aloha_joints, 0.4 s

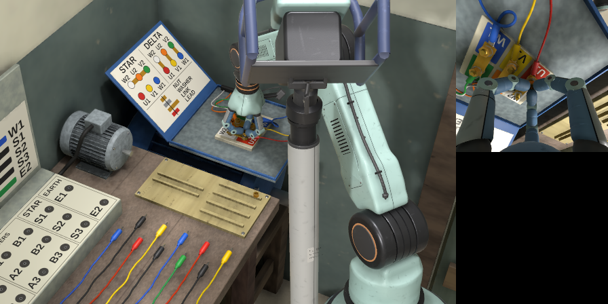R joints -7 30 87 -1 51 -134, 529 64 33, 1 0 -100, -78 62 0, 8, tips 0 -12 132, 10 5 132, -10 5 132. Torso joints 166. Base. Camera -847 685 1344, 68 -28 -67, -37 -93 2
[-0.116, 0.522, 1.526, -0.025, 0.894, -2.339, 0.05, 0.000, -0.012, 0.132, 0.010, 0.005, 0.132, -0.010, 0.005, 0.132, 0.166, 0.000, 0.000, 0.000]

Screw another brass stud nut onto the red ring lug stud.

[-0.116, 0.527, 1.529, -0.027, 0.885, -2.098, 0.00, 0.000, -0.008, 0.129, 0.005, 0.002, 0.128, -0.004, 0.001, 0.127, 0.166, 0.000, 0.000, 0.000]
